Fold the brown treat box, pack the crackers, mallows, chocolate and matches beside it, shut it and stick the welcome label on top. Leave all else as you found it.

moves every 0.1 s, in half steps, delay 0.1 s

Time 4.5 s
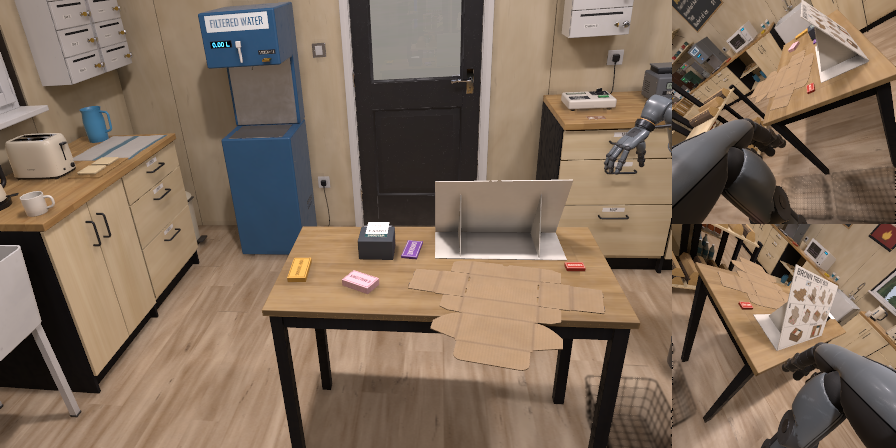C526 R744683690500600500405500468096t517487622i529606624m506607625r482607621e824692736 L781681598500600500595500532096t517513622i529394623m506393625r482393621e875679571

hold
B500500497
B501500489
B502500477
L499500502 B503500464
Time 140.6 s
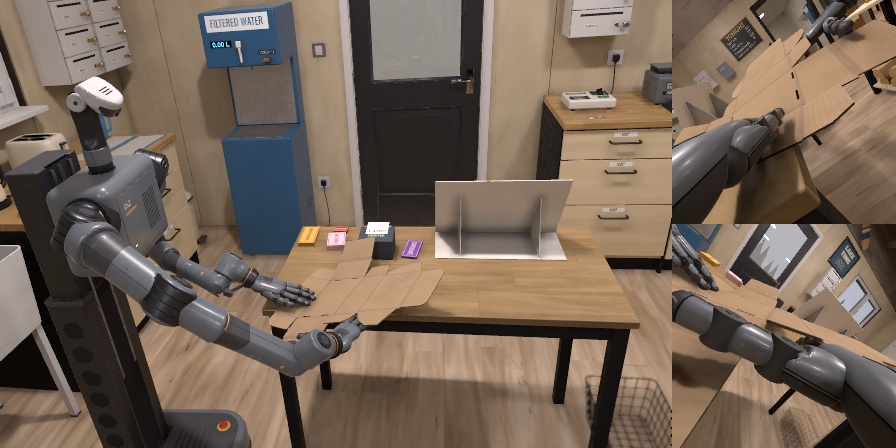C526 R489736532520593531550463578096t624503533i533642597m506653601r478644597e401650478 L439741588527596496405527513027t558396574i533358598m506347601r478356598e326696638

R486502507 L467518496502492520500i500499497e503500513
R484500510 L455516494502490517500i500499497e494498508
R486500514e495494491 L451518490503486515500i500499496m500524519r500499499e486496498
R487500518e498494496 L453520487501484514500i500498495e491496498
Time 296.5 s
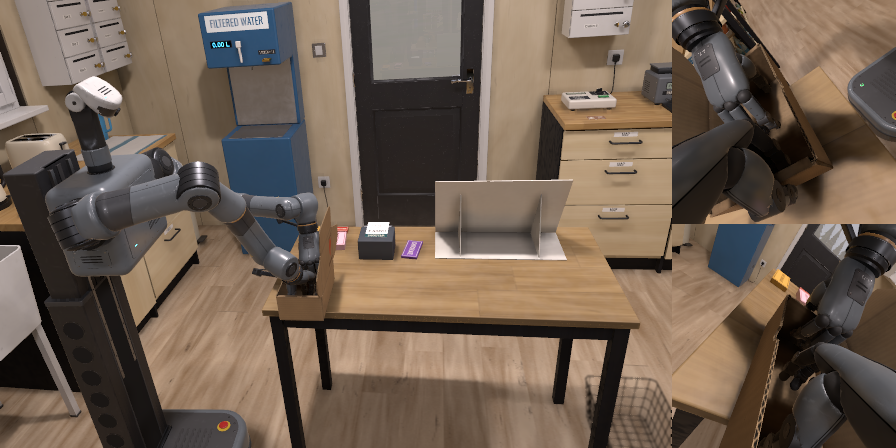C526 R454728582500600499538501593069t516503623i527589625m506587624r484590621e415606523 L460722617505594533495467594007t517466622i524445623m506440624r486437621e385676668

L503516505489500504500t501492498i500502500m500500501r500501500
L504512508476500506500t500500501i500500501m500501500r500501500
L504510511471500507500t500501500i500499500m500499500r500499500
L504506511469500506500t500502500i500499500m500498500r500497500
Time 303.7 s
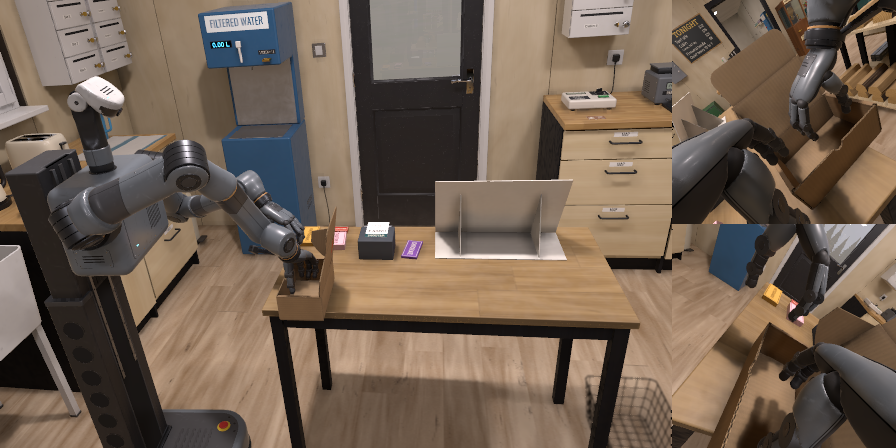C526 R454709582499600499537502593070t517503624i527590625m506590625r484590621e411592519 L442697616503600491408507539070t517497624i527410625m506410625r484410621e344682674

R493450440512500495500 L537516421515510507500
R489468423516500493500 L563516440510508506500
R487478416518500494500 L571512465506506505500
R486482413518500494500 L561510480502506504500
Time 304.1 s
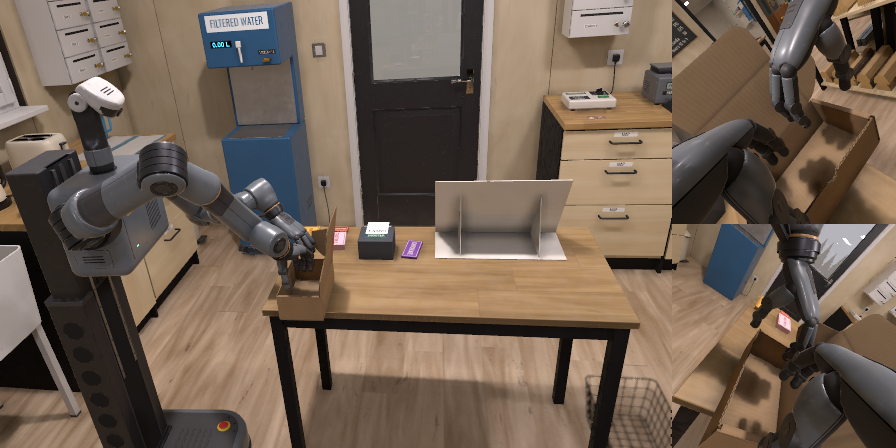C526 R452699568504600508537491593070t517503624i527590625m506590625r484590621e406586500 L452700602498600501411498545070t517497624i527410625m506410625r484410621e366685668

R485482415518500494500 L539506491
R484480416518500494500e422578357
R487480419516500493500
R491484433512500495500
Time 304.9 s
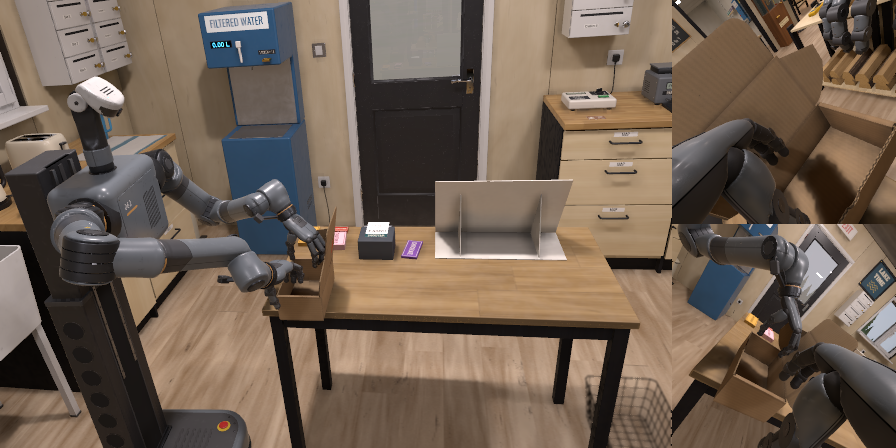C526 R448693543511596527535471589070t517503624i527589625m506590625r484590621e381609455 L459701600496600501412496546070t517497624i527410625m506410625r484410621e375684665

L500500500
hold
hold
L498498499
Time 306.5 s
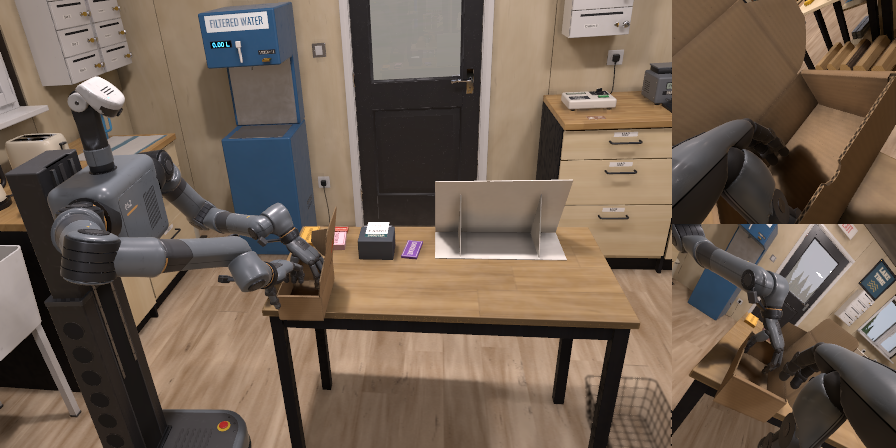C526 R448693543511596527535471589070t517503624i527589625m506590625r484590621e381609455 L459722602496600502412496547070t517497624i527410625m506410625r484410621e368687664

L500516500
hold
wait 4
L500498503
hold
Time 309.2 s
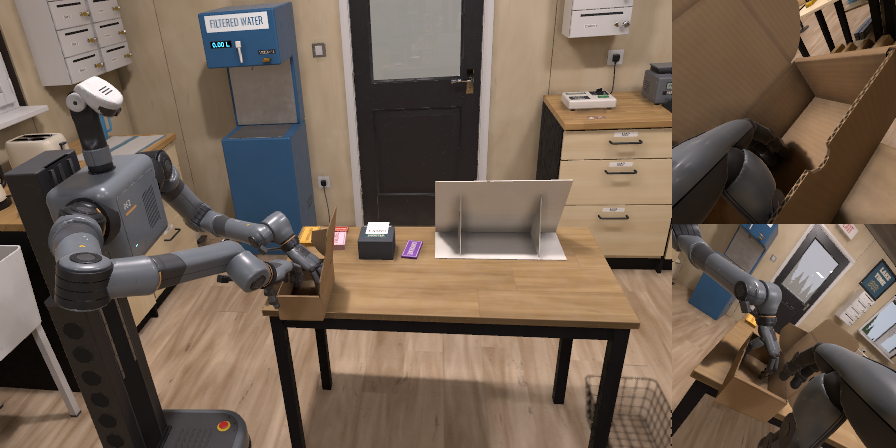C526 R447692543511596527535471589070t517503624i527589625m506590625r484590621e377621451 L459727602500600500411500546069t517497624i527411625m506412624r484410621e365688663

Re478560492 Lm500493502
R504504501499502502500e478562495
Re480564499 Lm500492502
R504502501e477570502 Li500497500
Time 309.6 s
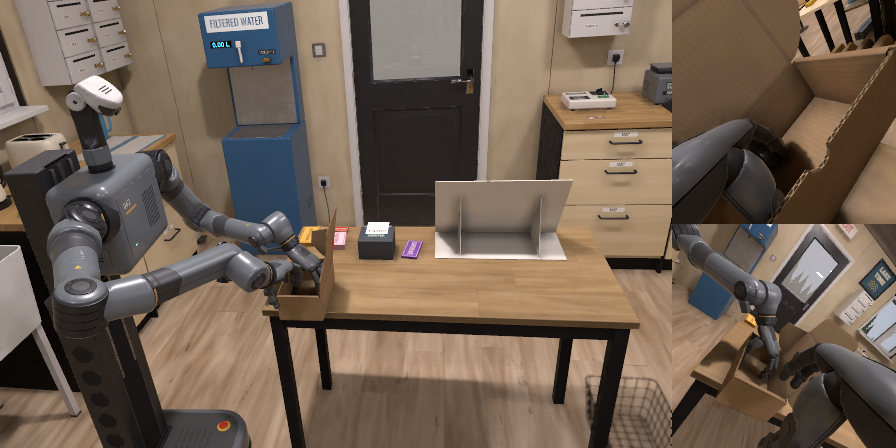C526 R447692543511596527535471589070t517503624i527589625m506590625r484590621e372633449 L459727602500600500411500546069t517497624i527411625m506412624r484410621e365688663

Re478572508
R504504498e480574515 Lm500491502
R504504498e479580522
Re477588530
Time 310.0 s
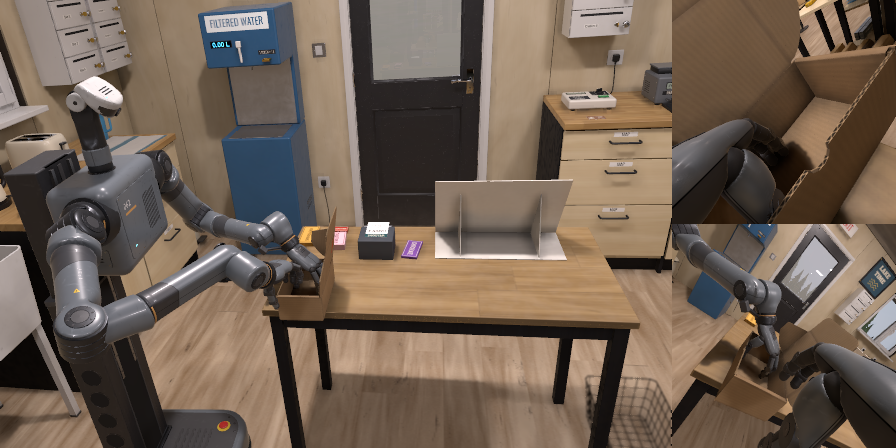C526 R447692543511596527535471589070t517503624i527589625m506590625r484590621e368649451 L459727602500600500411500546069t517497624i528410625m506412624r484410621e365688663

Re479588540 Lm500490503
R506504499e483582546
Re490550531 Li500501500
Li500502500m500489502
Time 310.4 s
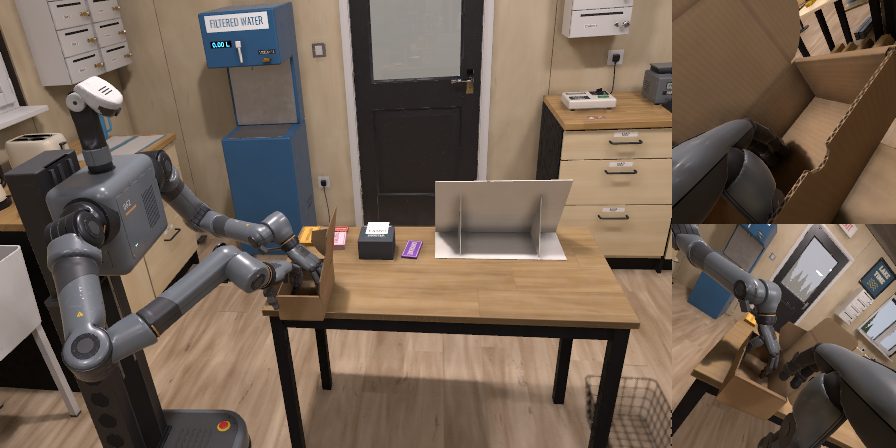C526 R447692543511596527535471589070t517503624i527589625m506590625r484590621e363668459 L459727602500600501411500546070t517497624i528408625m506412625r484410621e365688663

Lm500488502
Lm500488501
Lm500487501
R504502501500504503500t500504500i500496500m500495500r500496500
R507500504502514504500i500495500 L499524502
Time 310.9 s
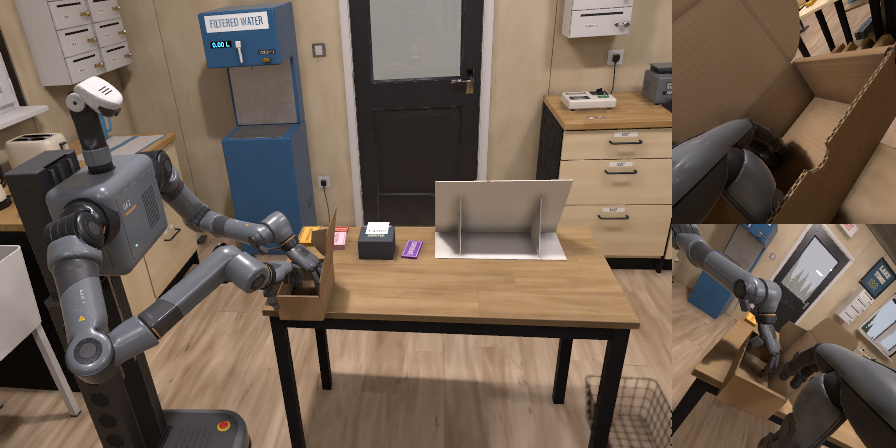C526 R447692543511596527535471589070t517503624i527589625m506590625r484590621e363670461 L459727602500600501411500546069t517497624i528410625m506411624r484410621e365688663

R510498503501522506500t500504500m500495500r500496500 Lm500487502
R510496506501528508500t500504500i500496500m500496500r500495500
R512496507501534508500t500504500 Lm500487501
R511494509501534508500t500501500i500499500m500499500 Lm500486501
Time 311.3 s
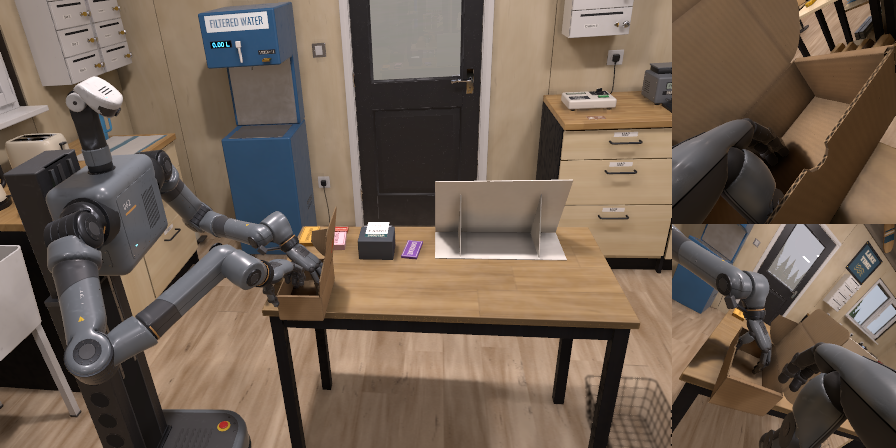C526 R448691544511596526549472583061t517507624i527584625m506585625r484586621e362671461 L459727602500600501411500546070t517497624i528410625m506411624r484410621e365688663

R511494509501534508500t500506500i500496500m500498500
R514496509501534508500t500499500i500499500m500499500
R514496509501534508500t500504500i500498500m500498500
R512496507501534508500t500499500i500501500m500501500
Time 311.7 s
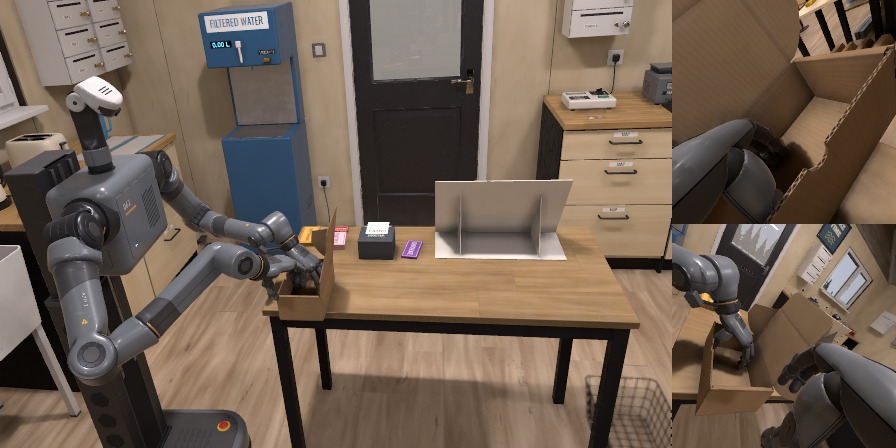C526 R450690546511597523571476567054t517512624i527581625m506582625r484583621e362674464 L459727602500600501411500546069t517496624i528410625m506410624r484410621e365688663

R512494507501534508500m500501500
R512494507501534508500m500501500 Lm500486502
R519492505502534507500
R531486497503534505500 Lm500485502
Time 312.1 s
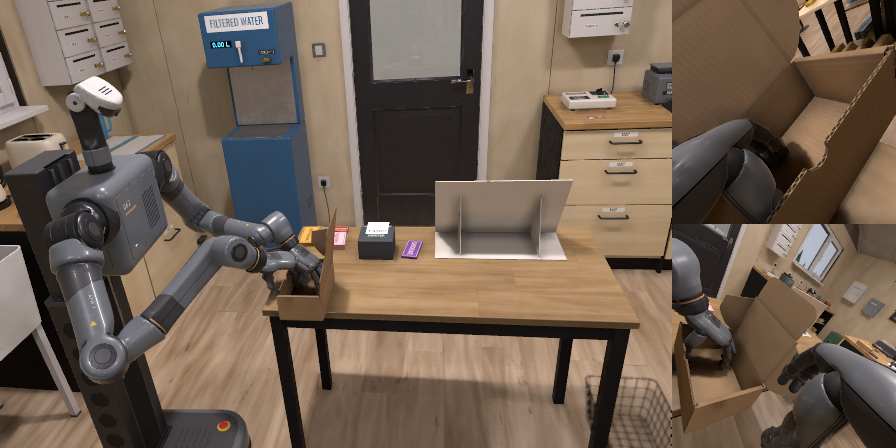C526 R451688547511597521587480546055t517511624i527582625m506583625r484583621e363679469 L459727602500600501411500546069t517496624i528410625m506411624r484410621e365688663

R542482491503534505500 Lm500485501
R553484490505534504500 Lt500501499
R559500492506534502500
R557532498507530501500
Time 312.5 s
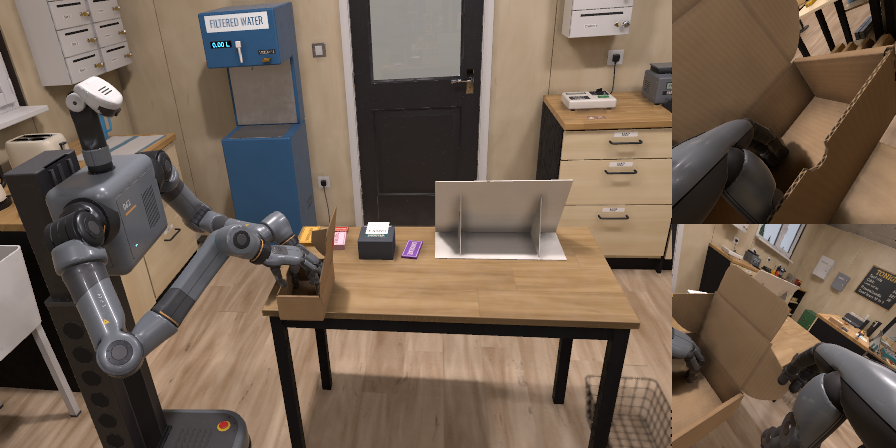C526 R457684546513597521595482524055t517511624i527582625m506583625r484583621e370681476 L459727602500600501411500546069t517496624i528410625m506410625r484410621e365688663

R546556502506524499500 Lm500484501
R519564505 Lt500503500
R488554508500502500500
R457530514
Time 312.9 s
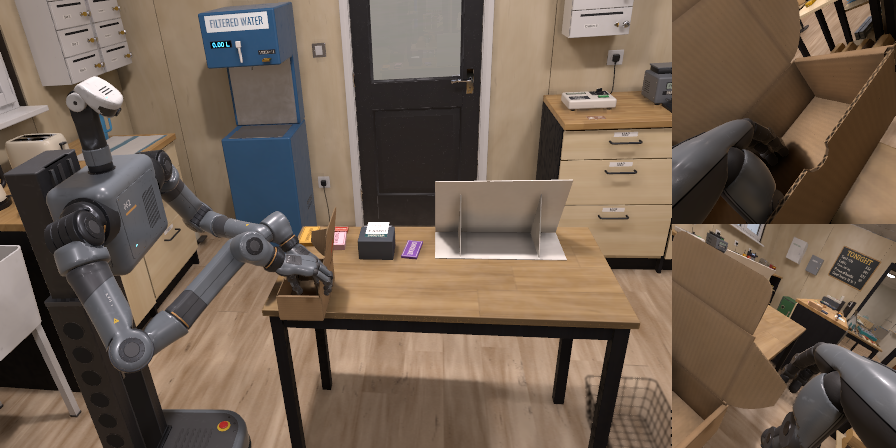C526 R467692546517596522598482504055t517511624i527582625m506583625r484583621e370685482 L459727602500600501411500546068t517495623i528410625m506411624r484410621e365688663

R440508522 Lm500483501
R439502535
R450502547
R465502557 Lt500503500
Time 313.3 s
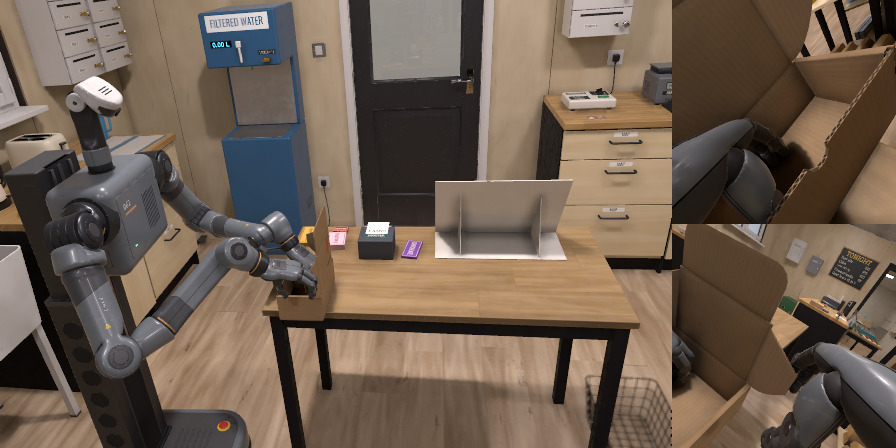C526 R457696550517596522598482503056t517511624i527583625m506583625r484583621e362688482 L459727602500600501411500546069t517496623i528410625m506411625r484410621e365688663

R485500565498500499500 Lm500483501
R512498567501506490500
R533500564501510483500 Lm500482501
R546504554500510479500
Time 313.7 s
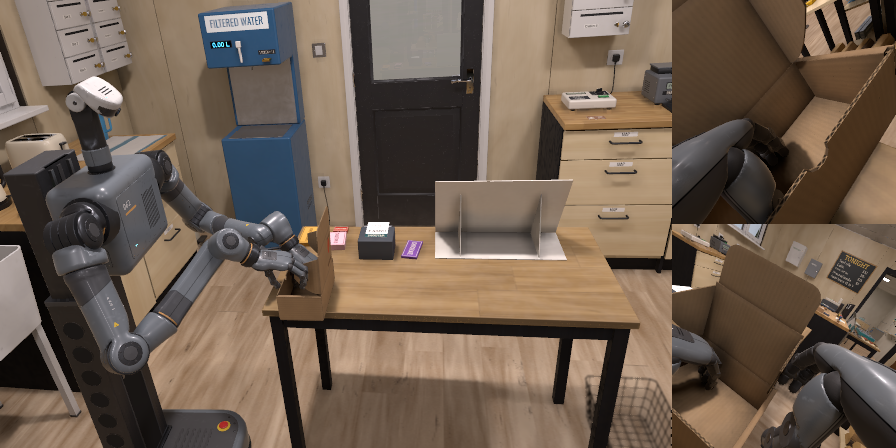C526 R451695564521595521598478501055t517511624i527582625m506583625r484583621e363691490 L459727602500600501411500546070t517497624i528410625m506411624r484410621e365688663

R555508543498510477500e526500532
R561514530500508479500e526498525 Lm500482500
R561520520500508482500e522498521 Lm500484500
R556522511500506487500i500502500 Lm500487500
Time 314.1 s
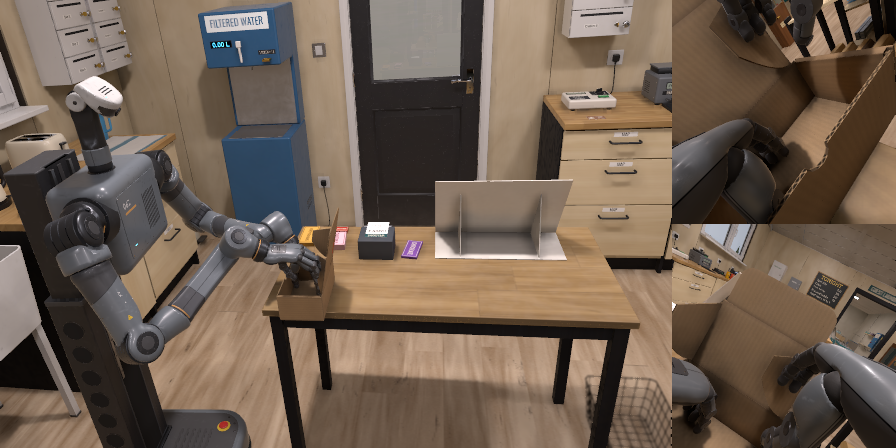C526 R462696573538591519593463494054t517511624i527581625m506583625r484583621e369692498 L459727602500600501411500546072t517497624i528410625m506407625r484410621e365688663

R549522504499504492500 Lt500496500i500502500m500500501
R537520500 Lt500492500i500505500m500506500
R517510498 Lt500487500i500507500m500508500
R479492500501498506500 Lt500489500
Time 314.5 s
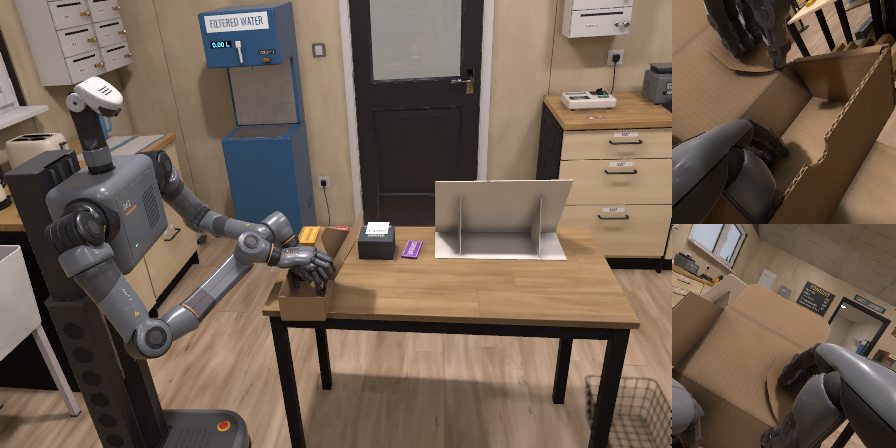C526 R471699575545588517589456491054t517511624i527581625m506582624r484583621e372691501 L459727602500600501411500546072t517495624i527411625m506403624r484410621e365688663

R440480494501494511500 Lt501493500i500504500
R412480474500490518500e456508458 L493526505t501498500i500502500m500507501
R411482444501488524500e452500439 Lt501500500i500500501
R437484413500486531500i500501500e459488427 Lt500502500m500506501
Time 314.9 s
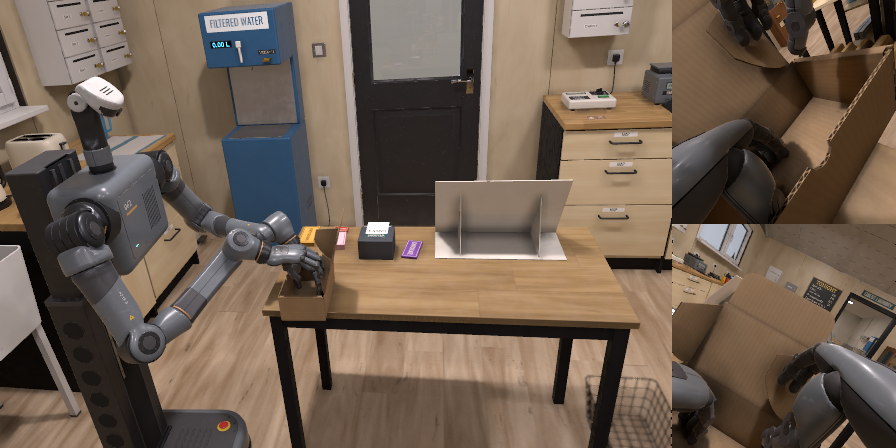C526 R460696572538590519592462494055t517511624i527582625m506583625r484583621e367693497 L460727601499600500412499547065t517491624i527412624m506405624r484410621e366688663

R465486411500486528500e473482433 L495524503t500503500
R485492449499492517500 L495526503t500504500i500499500
R496500486499498507500
R502500501
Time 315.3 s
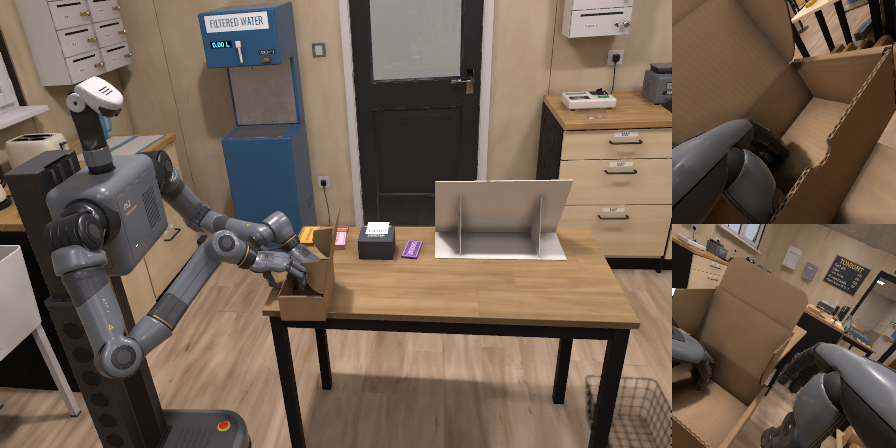C526 R450693557521595522598478502056t517511624i527583625m506583625r484583621e361690485 L460727601500600500411500546065t516491624i527413625m506407624r484410621e365688663

R503502500 L495526503t500504500
Li500498500
hold
R502490504497500500500t500504500i500496500m500496500r500496500 Lm500504501
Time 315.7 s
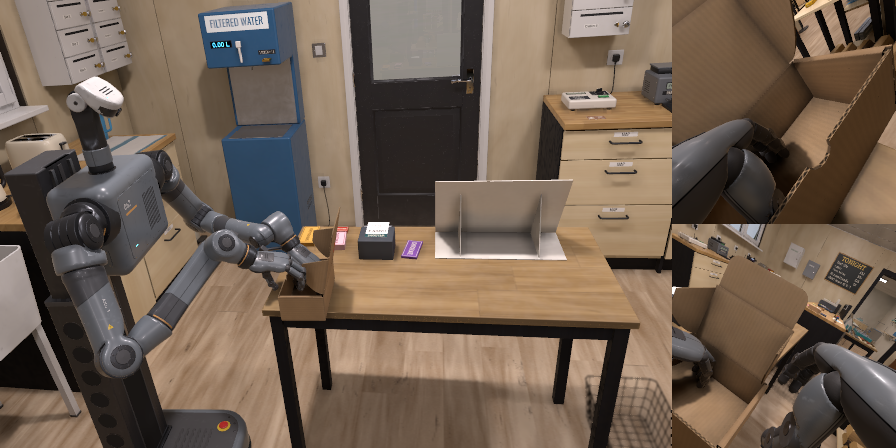C526 R449693557520596522598479502056t517511624i527583625m506583625r484583621e361690484 L460727601500600500411500547066t516492624i527413625m506407624r484410621e365688663

R503462513494504501500t500510500i499490500m500490500r501490500
R505434519490508502500t500512500i499488500m500488500r501488500
R511416527486510504500t500511500i499488500m500488500r501488500
R527412533485510506500t500510500i499495500m500495500r501494500
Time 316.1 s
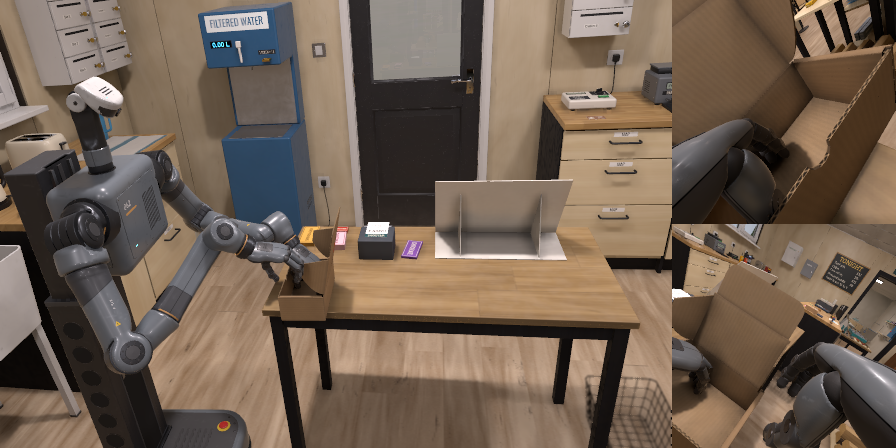C526 R449685559520596517598479500040t517518624i526575625m506574625r485575621e368689488 L460727601500600500411500546067t516493624i527413625m506406624r484410621e365688663

R554426535488508511500t500503500i499495500m500495500r501494500
R576438537493508518500t500504500i500496500m500496500
R584442539493506520500t500502499i500497499m500498499e602422562
R585444542493506520500t500501500i500498500m500499500e600398536
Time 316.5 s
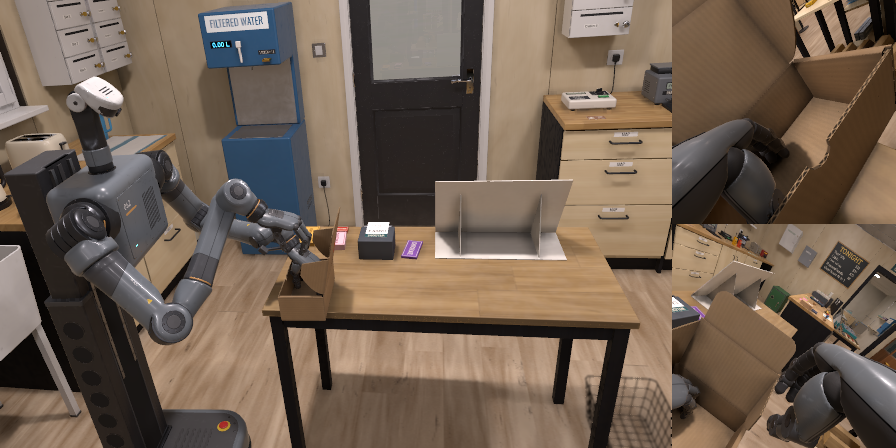C526 R459668566513599507599487494025t517526624i525567625m506567625r486566621e390680504 L460727601500600500411500547067t516493624i527413625m506406624r484410621e365688663

R586444541495506519500t500502500i500498500m500499500e591380522
R585454532496506515500t500506499i500496500m500498500e570386519
R586484519498506509500t500501500i500499500m500499500
R570526509499504502500i500501500
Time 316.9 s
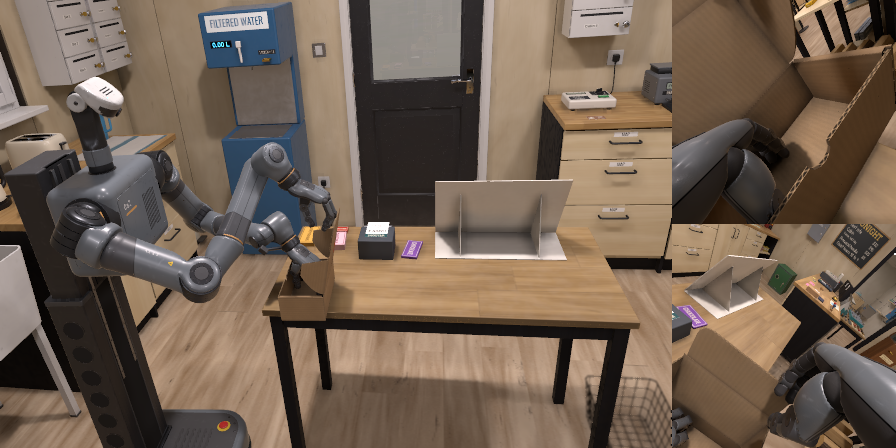C526 R476657574499600501600501490019t517529624i525564625m506565624r486565621e410656511 L460727601500600500411500547067t516493624i527413625m506407624r484410621e365688663

R533570504499500489500
R503592500498500480500
R491584498498500477500
R486558498497502463500
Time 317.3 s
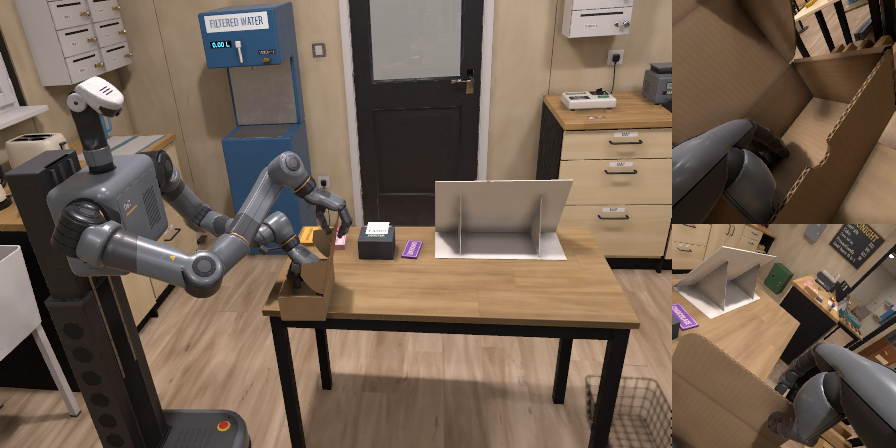C526 R484668575504600499599496489019t517529624i525565625m506565624r486565621e408658511 L460727601500600500412500547067t517493624i527413625m506407624r484410621e365688663

R469526500495502431500
R456506503495502410500
R475506502498500418500
R507514501501498436500
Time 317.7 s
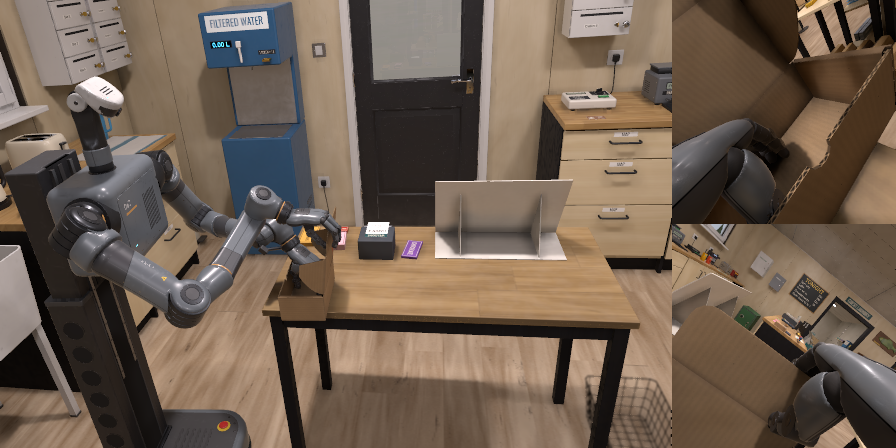C526 R479674575549587497586451488020t517528624i525565625m506565624r486565621e399670500 L459727601500600500412500547067t516493624i527413625m506406624r484410621e365688663

R525522498502496442500e485506474
R528528495501496443500e493500481
R526534493501494443500t501503499e498500493
R525536495501494449500i500497499e503498503
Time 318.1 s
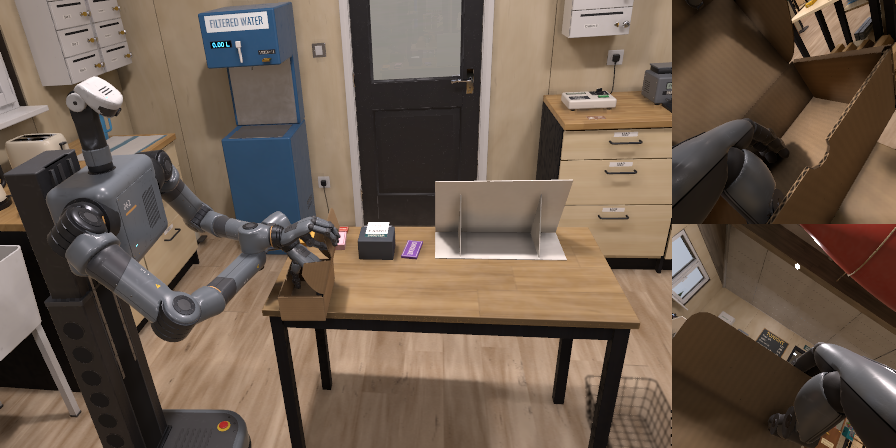C526 R482675575583556499556418488023t516527624i525567625m506565624r486565621e395672495 L459727601500600500411500547068t517493624i527412625m506406624r484410621e365688663

R532536493503494469500t502503499i500496499
R539534491504494485500t502502500i500495499
R542536491504496495500t501502500i500497500m500499500r500495500
R536530491503498503500t500505499i500496499m500498499
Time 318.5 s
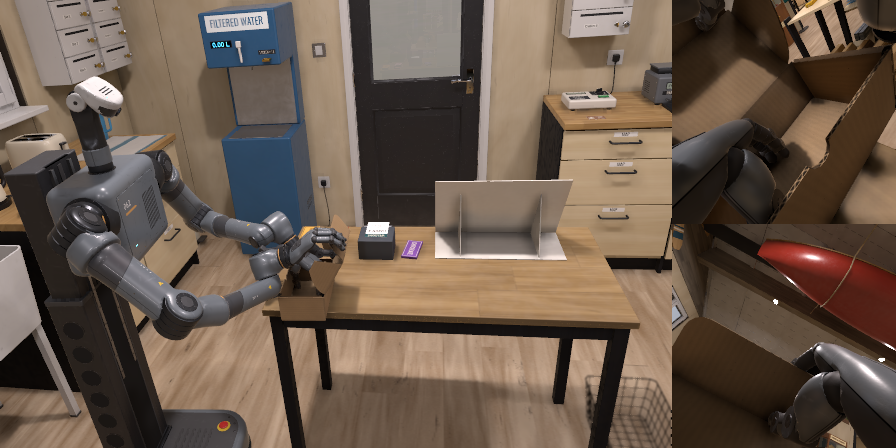C526 R486679575594534504534407489020t517529623i525567624m506565624r486565621e396672496 L459727601500600500412500547068t517493624i527412625m506406624r484410621e365688663

R515506492502500517500t500507498i500496499
R494480495503500531500t499498500i500498500m500501500r500504500
R484468497503498537500t499495501
R480464499500498537500t499494502i500500501e496492476
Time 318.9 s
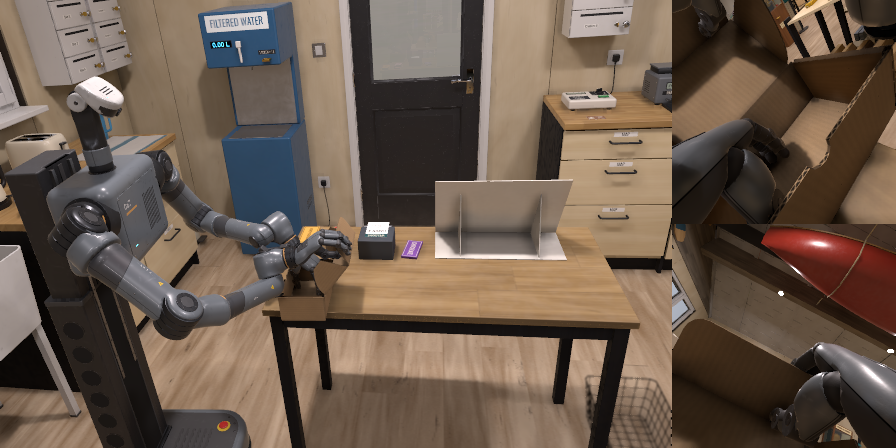C526 R489681575590544506544411487015t517533622i525565624m506563624r486561621e396672495 L460727601500600500412500547068t517494624i527413625m506406624r484410621e365688663

R475460502498500537500e503490487
R468454507495502537500t500498501e509490502
R467452509495504537500e515490513
R463450510493504536500t500501500e522486524
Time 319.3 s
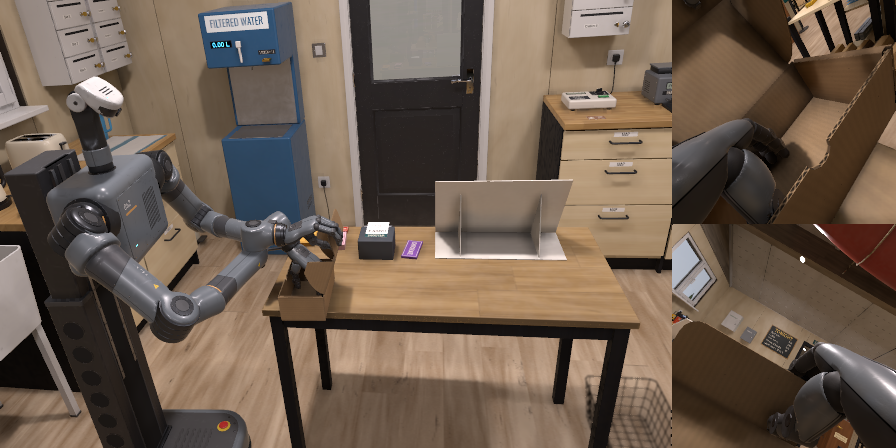C526 R482672575574567505567427489022t516526624i525565625m506565624r486566621e396670492 L460727601500600500412500547068t517494624i527413625m506407624r484410621e365688663

R454438511489506535500t500502499e529480537
R451432511486508530500e534474547
R470458511490506518500
R492488506
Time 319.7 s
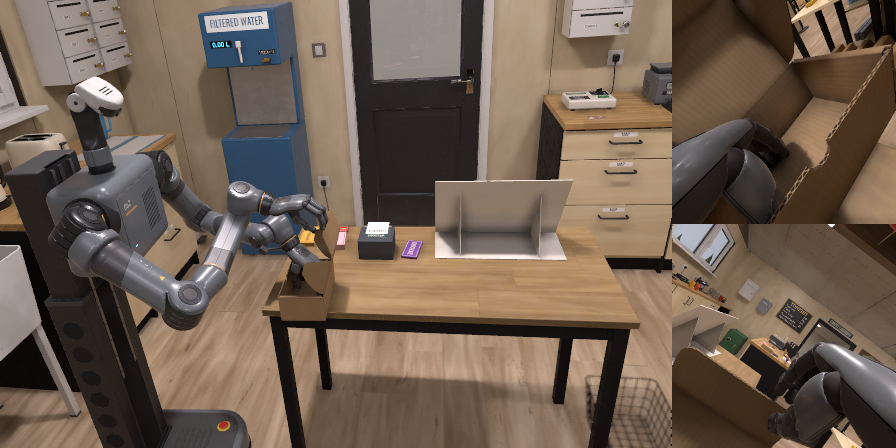C526 R473661576557582499582443490021t517528624i525565625m506565624r486566621e401666499 L460727601500600500411500547068t517494624i527413625m506407624r484410621e365688663

R504502498
hold
R501504496500498500500t500497500i500504499m500504500r500503500 L495522503t500502500m500503500
R479506482502494504500t500491500i501509499m500509500r499509500 L495510503t500506501i501494501m500500501r500497500
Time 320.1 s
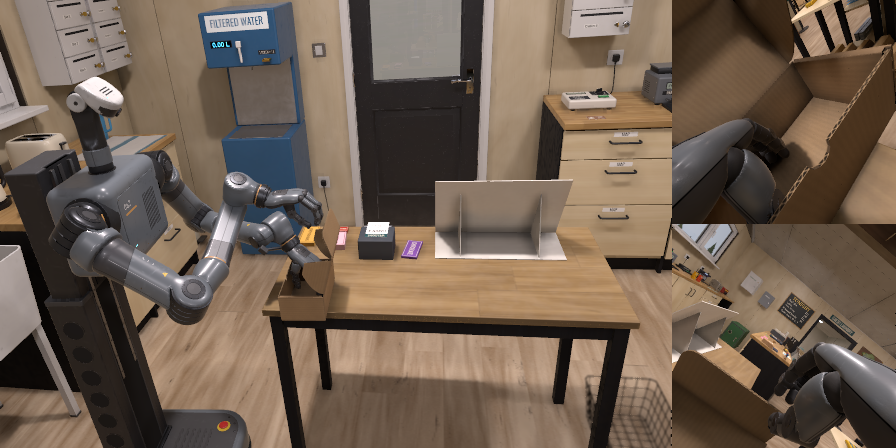C526 R470658577553585495584447490020t517528623i525565625m506565624r486566621e402666501 L460727601500600500412500547068t517494624i527413625m506407624r484410621e365688663

R455510463503488505500t500491500i501510500m500510500r499509500 L494498501504496508500t500511500i501492501m500495501r499492500
R437512447506482508500 L499496492503484505500t500512500i501487500m500492501r499491500
R427512441508480509500e437522419 L503496481502472504500t501511498m500492500r499492500
R421512439508480509500e428516414 L502498476500468503500t502511498i501494499m500492500r499494499
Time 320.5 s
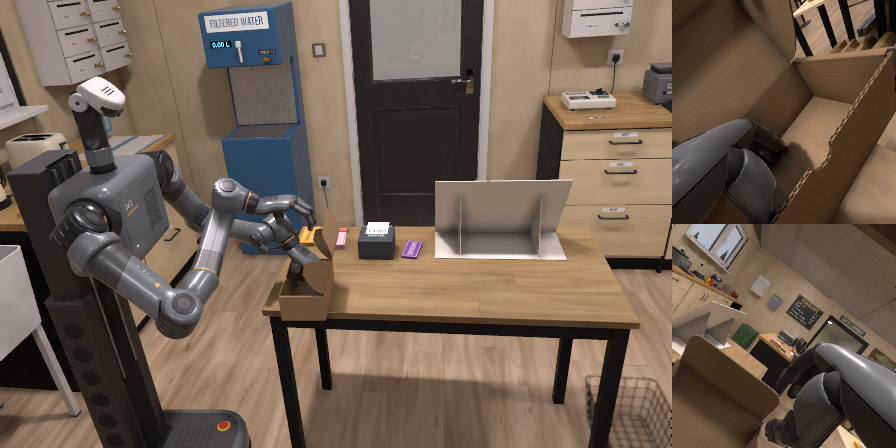C526 R463659572550586500586450495037t517521623i526573624m506574624r485574621e395670491 L459727602498600501410497544079t516500624i528405626m506404625r483405621e365689662

R425512443506482508500 L504498477502470501500t502512497m500494499r499492499
R447510461505486507500 L504498483502476501500t502514496m500495499r499490499
R468508479502492504500e453522484 L503498487500482500500t502514496r499489498
R476506491502492504500e440570541 L503500490500484500500t503516495r499489498
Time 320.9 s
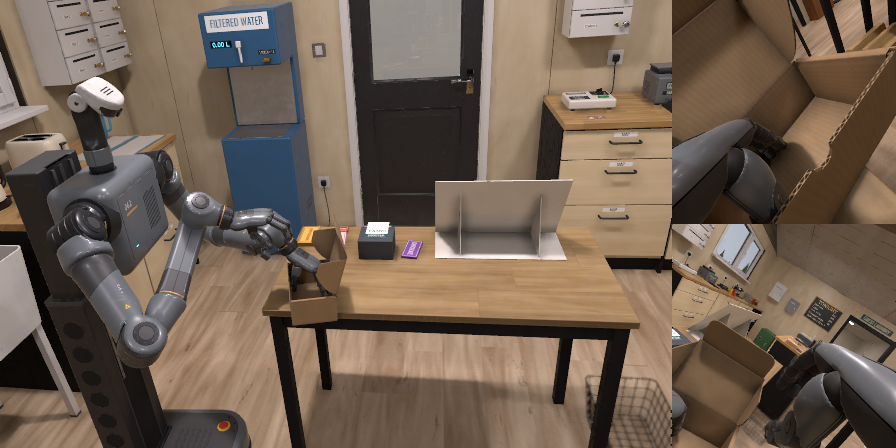C526 R446662559544589512589455505040t516519623i526575625m506575624r485575621e380673474 L460726597496600501403496523088t516502625i529397625m506398625r483403622e366693654

R479506488502494504500e411614603 L501500493500484500500t503518495m500496499r499489497
R489506485e430584593 Lt503519494r499488496
R495504491e471526538 L498500499t503520493r499488496
Re496502507 Lt504520493r499487496
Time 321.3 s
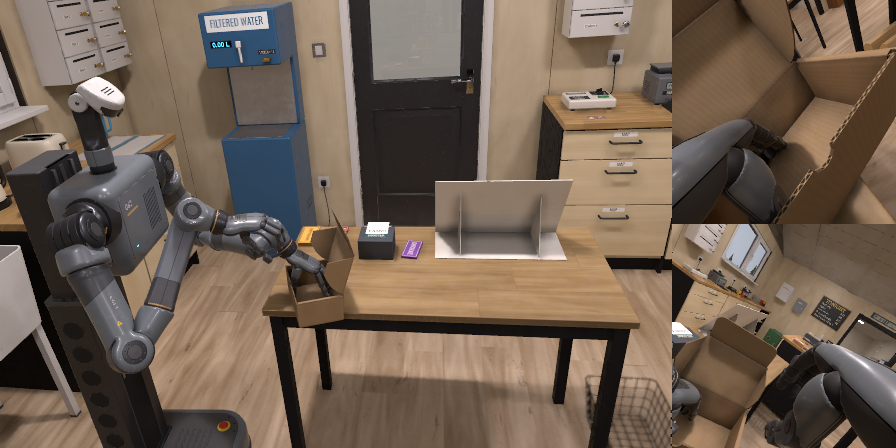C526 R441662556541590516590458509040t516519623i526575625m506575624r485575621e365690488 L460726595496600500401496511088t516502624i529397625m506397625r483401623e366694650

Lt504520493r499486495
L501500498t505519494r499485495
Lr498484495
Lt506518495r498483494
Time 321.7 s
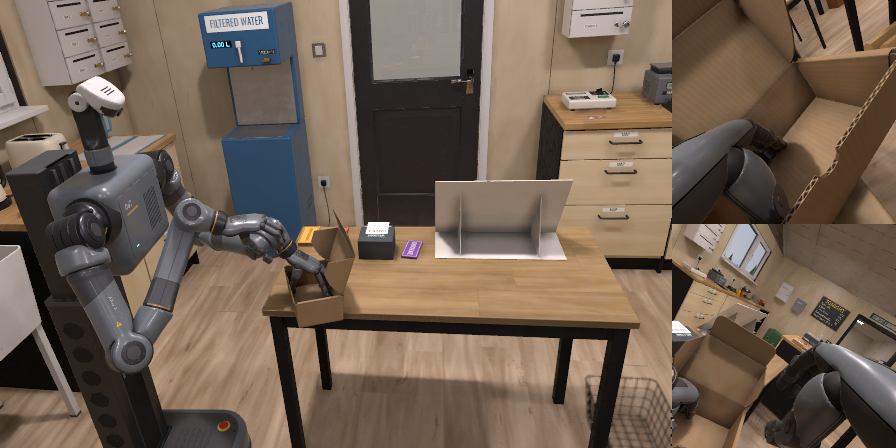C526 R441663555541590516590458509040t516519623i526575625m506575624r485575621e365691489 L460726594496600500401496511089t516504623i529397625m506398625r483402622e366694650

L502494501500502500500t506517495m500495498r498482494
L502484504500506500500t506517495r498482493
L504476508500512500500t506518495r498482493
L506472515500516500500t506518495r498481493
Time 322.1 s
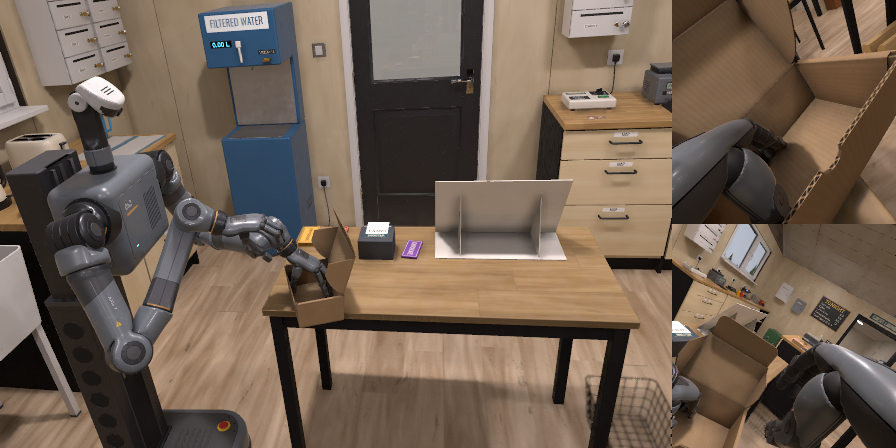C526 R441663555541590516590457509040t516519623i526575625m506575624r485575621e364691489 L460725594496600500401496512089t517502624i529397625m506397624r483401622e367694650

L509476518500520500500t506518495m500497500r498481493
L510488519500522500500r498481493
L509498518500522500500r498481493
L509500518500522500500m500499500r498480493
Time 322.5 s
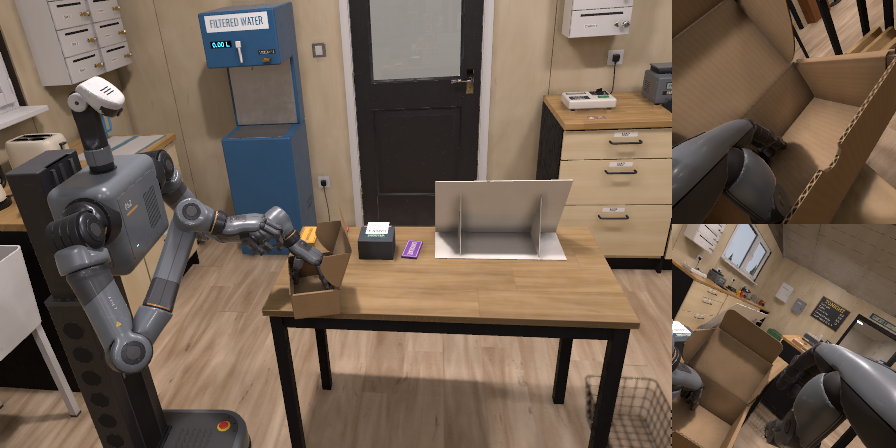C526 R441663555541590516590457509040t516519623i526575625m506575624r485575621e364691489 L462720598496600501403496525088t518501624i529397625m506395624r483400622e369691655

L509500518498522499500r498480492
L507500516498522499500m500500501r498480492
L507500519500522500500m500501500
L509498518500522500500t506520495m500501500r498480492
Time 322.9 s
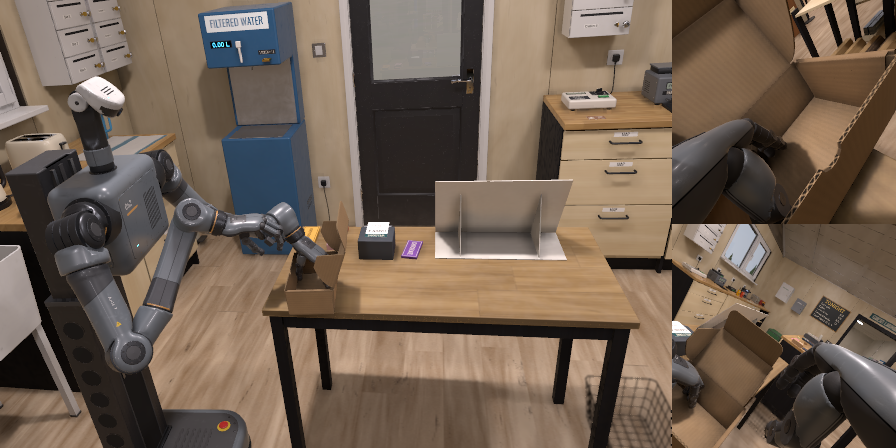C526 R441663555541590516590457509040t516519623i526575625m506575624r485575621e364691489 L464720602496600501410496543088t518501624i529397625m506395624r483399622e371688661

L509500518500522500500m500502500
L509500518500522500500r498479491
L507500516500520500500t505521493
L509500518500520500500t505522493
